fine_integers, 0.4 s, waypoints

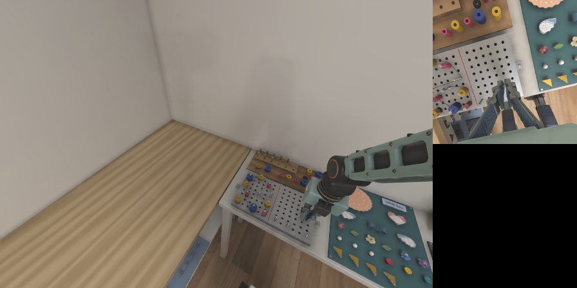R 396 93 66, 10 2 -99, 11 -99 0, 6. Base. Camera -13 185 647, 60 45 -66, 60 -80 0
39634,9306,6574,-31231,-1675,-1602,636,0,0,0

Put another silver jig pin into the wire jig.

39634,9306,6174,-31215,-1638,-1547,0,45,23,0
